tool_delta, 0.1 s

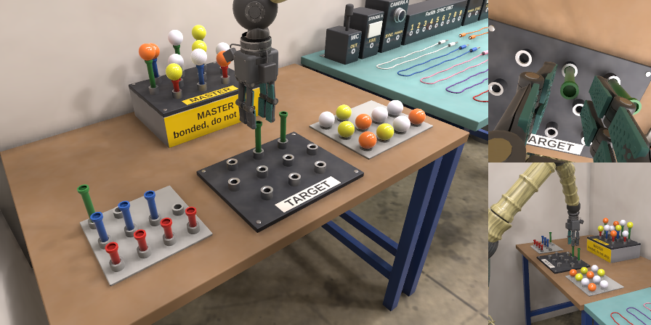R 14 394 772, -1 100 0, 83 0 56, 39. Camera 514, -2 56 83, 100 4 0

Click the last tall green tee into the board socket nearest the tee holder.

R500481473500500500500
